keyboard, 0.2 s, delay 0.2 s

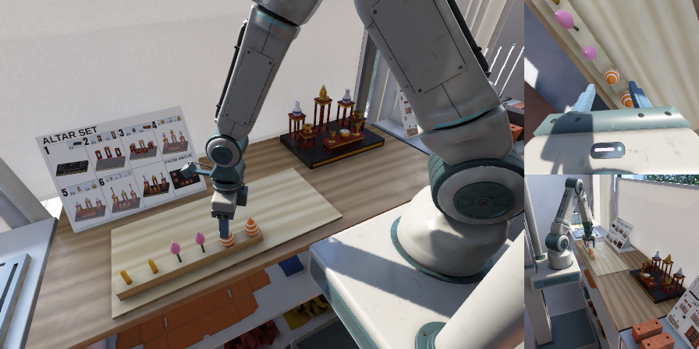R -114 472 439, -15 99 2, 9 0 100, 62. Base. Camera 587, -4 60 80, 100 6 0

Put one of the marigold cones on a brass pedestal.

> a3 f20 x6
